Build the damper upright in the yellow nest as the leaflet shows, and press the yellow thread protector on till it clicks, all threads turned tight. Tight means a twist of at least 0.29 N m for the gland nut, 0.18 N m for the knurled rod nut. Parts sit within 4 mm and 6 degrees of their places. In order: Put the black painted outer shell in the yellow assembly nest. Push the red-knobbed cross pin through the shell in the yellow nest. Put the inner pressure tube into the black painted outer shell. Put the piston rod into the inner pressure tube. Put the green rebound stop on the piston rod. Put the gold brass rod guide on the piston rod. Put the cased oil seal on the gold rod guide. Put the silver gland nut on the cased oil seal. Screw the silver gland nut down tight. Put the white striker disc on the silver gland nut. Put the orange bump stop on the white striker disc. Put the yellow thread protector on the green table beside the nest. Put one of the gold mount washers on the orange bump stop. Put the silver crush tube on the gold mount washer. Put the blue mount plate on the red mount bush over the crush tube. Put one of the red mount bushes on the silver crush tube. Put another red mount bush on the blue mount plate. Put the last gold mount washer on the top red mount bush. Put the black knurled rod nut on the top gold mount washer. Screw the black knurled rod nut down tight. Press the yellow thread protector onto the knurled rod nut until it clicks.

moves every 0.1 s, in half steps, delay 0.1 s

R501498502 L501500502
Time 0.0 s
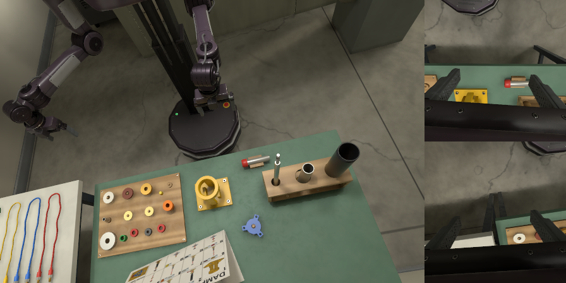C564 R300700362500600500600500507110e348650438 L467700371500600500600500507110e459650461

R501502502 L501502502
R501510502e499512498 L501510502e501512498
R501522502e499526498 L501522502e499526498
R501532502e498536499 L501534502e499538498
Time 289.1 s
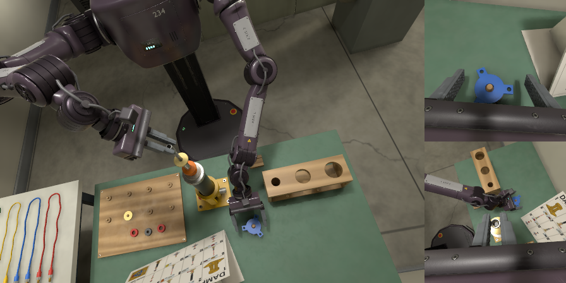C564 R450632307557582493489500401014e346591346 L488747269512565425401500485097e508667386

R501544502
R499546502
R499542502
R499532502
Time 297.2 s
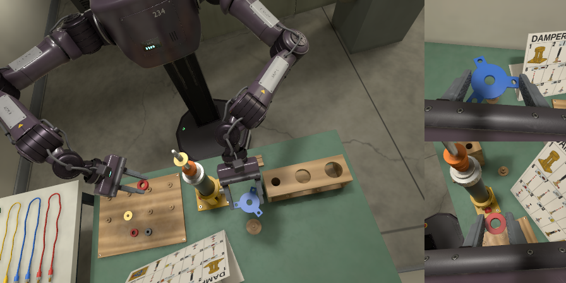C564 R415667297557582491485500401032e322609356 L490678280512564424401500485075e531652392

R534398541 L495434538
R538400540500496500500 L493434540
R548406537 L490434543e496468476
R563424528 L490434543e530408482
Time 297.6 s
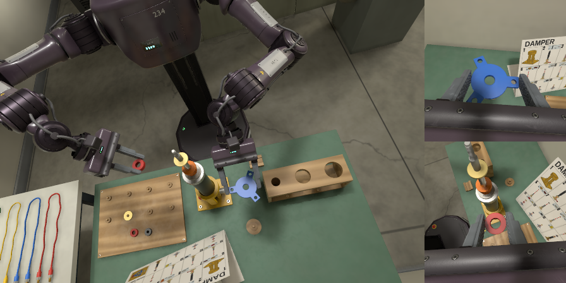C564 R423645305557582492487500401032e324601356 L489663288511564424401500485075e530651389

R576446520500498500500 L491436545e554360495
R585470510 L497438547e548352507
R583488501e566476471 L497438547e530368517
R571496498 L495436546e518384524
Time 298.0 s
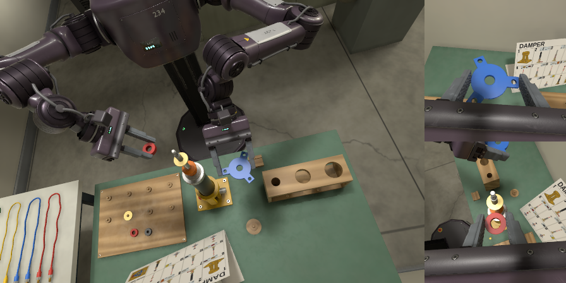C564 R438632309557582494489500401032e336594350 L487649297512563423401500485075e538626388

R552502498 L493438546e511398528
R527512501 L492446541e503418526
R506518502 L493456533e498440520
R498522501 L495474519e497468510
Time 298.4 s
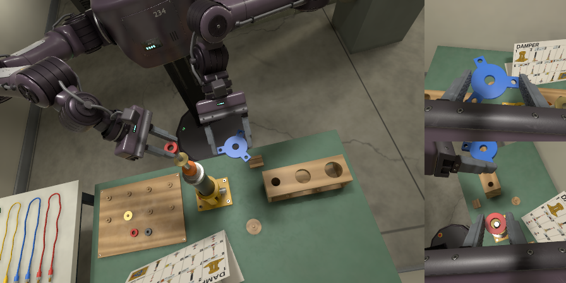C564 R451633308557582493489500401032e345591346 L486637306511564424401500485075e541604394

R498526501
R498528499
R500526500
R501514504
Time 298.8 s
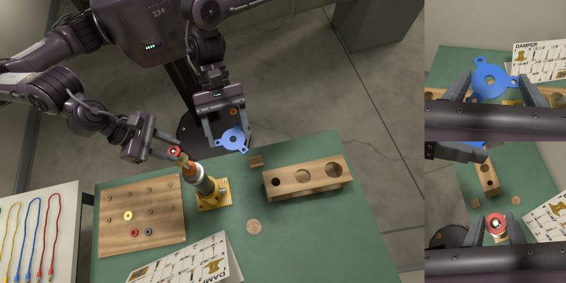C564 R450639307557582493489500401032e344594346 L486634308512564424401500485075e541599396

R498504506
hold
hold
hold
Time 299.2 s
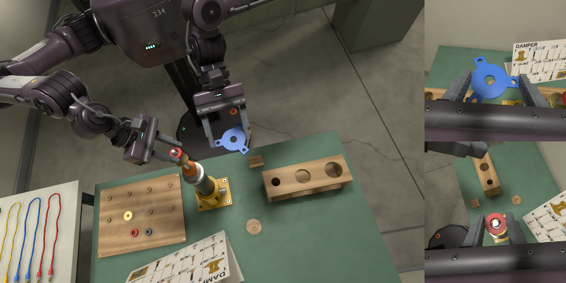C564 R451641308557582493489500401032e344595345 L486634308512564424401500485075e541599396

hold
R500498500 L497498503
hold
hold
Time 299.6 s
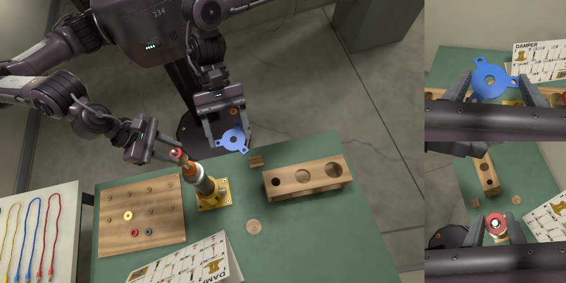C564 R451641307557582493489500401032e344595345 L486634308512564424401500485075e540599396

hold
R497500503
R497504503
R499506504
R499504502
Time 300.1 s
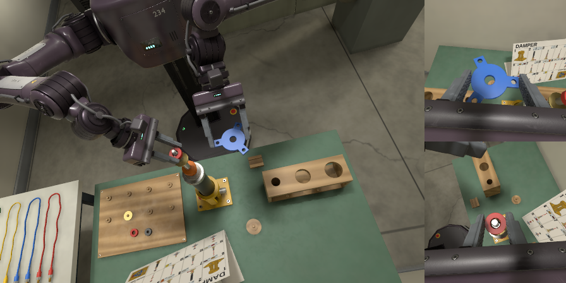C564 R450642307557582493489500401032e344595345 L486634308512564424401500485075e540599396

R499504502
hold
R499504504
R499506504
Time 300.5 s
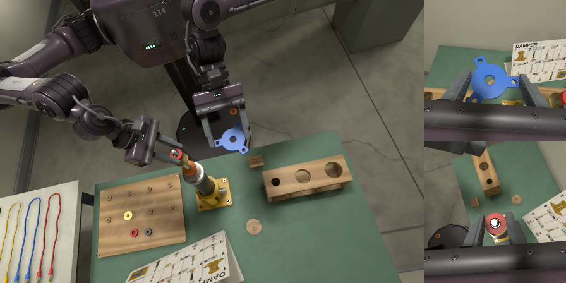C564 R451643307557582493489500401032e344596345 L486634308512564424401500485075e540599396

R499508502
R499510502
R499510502
R499508502
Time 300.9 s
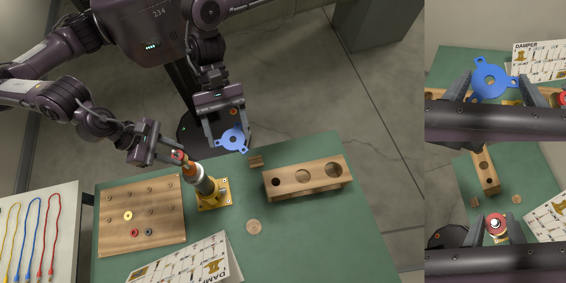C564 R451645307557582493489500401032e343597345 L486634308512564424401500485075e540599396

R499508504
R499508504
R497508503
R498508501
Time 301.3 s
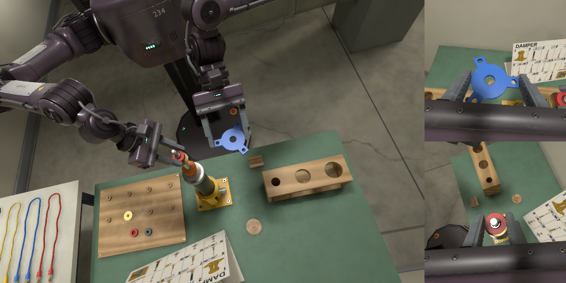C564 R451647307557582493489500401032e343598345 L486634308512564424401500485075e540599396

R499508502
R501508502
R501506504500500500515
R499502504
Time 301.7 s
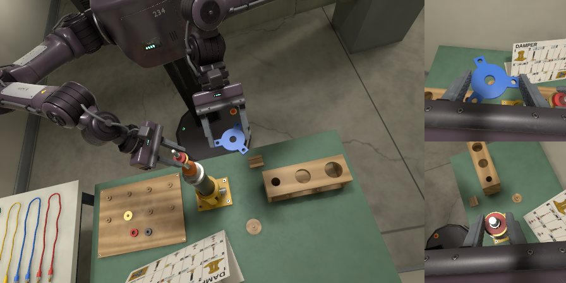C564 R451649307557582493489500401032e343599345 L486634308512564424401500485075e540599396

hold
hold
R499498502
hold
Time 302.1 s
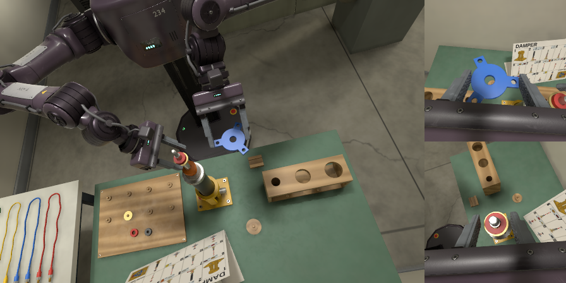C564 R450650307557582493489500401047e343599345 L486634308512564424401500485075e540599396

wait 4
R499498504
hold
hold
R471494506 L475496514e487478494
R443492509 L447494524e468452487
R417498507 L419490535e449430481
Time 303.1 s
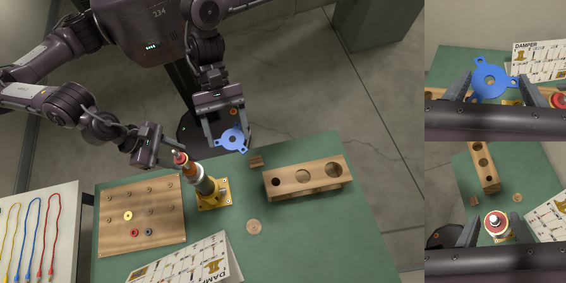C564 R450650308557582494489500401047e341599345 L485634309512564424401500485075e539597395

R406514502500502500500 L404490543e433418479
R414540488500506500500 L401492540e420414483
R428564475502508501500 L403496533e407414490
R438580468502508501500 L415500519e406426494
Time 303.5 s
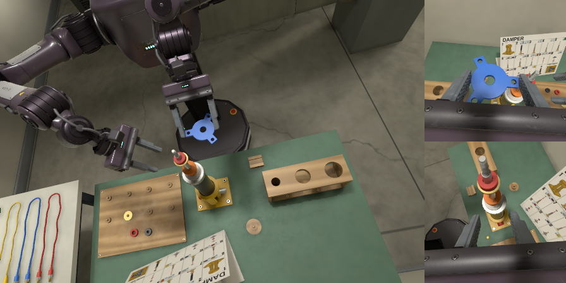C564 R432651308557582492487499401047e327603353 L467632316512564424401500485075e525580392

R445584466500508500500 L426500506e413444498
R447584468499510502500 L440500498e427460500
R445584468499510502500 L455498496e443472502
R445582468498510499500 L477498500e470486502
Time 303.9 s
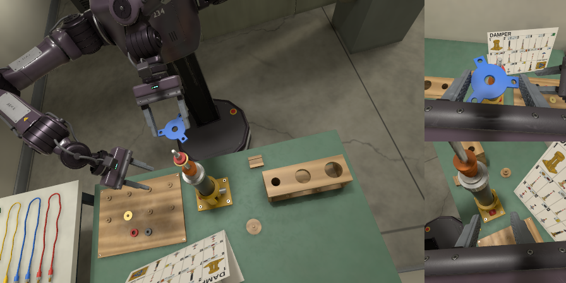C564 R418669300557582490481501402047e321611357 L449633319512564424401500485075e506566392

R445584468498510499500
R445582468500510500500 L503498503
R445584468500510500500
R445584468498510499500
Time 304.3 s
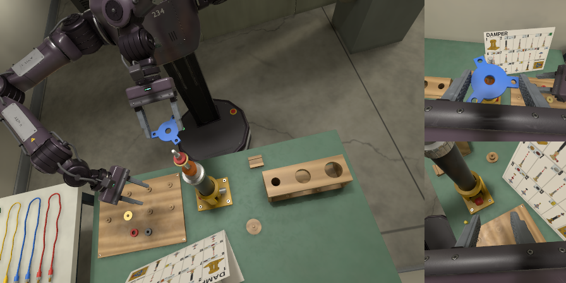C564 R406688293556582485474500403047e318617359 L444633318512564424401500485075e502564392

R443584467500508500500
R443582467500508500500
R445582468498510501500e515524485
R445584468498510501500e520526483
